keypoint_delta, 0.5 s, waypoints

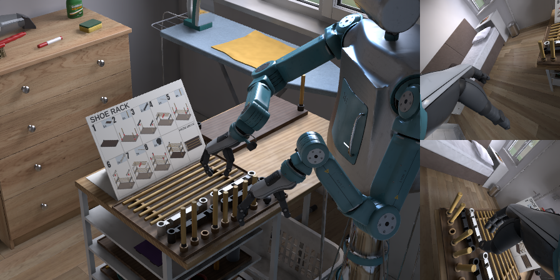R 27 1147 1695, 1 100 1, -99 1 14, 31, tips 15 23 124, 23 70 125, 6 70 125. L 137 1037 1335, 0 100 0, 98 0 17, 96, tips 15 12 123, 21 -106 124, 4 -106 125. Base. Camera 1362, 0 52 85, 100 0 0

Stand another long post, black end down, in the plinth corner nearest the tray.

R493519471495499500504499496t500500500i500500500m500500500 L500500500500500500500500500 B500500500
